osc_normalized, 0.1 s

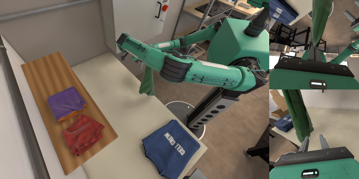R 587 -50 983, 8 91 -40, 100 -8 0, 39. L 561 99 1206, -76 -8 -65, 9 -100 1, 2. Base. Camera 553 746 1776, 7 -58 -81, -98 -20 5

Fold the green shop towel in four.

[0.000, 0.000, 0.000, 0.000, 0.000, 0.000, 0.30, 0.000, 0.000, 0.000, 0.000, 0.000, 0.000, 1.00, 0.000, 0.000, 0.000]
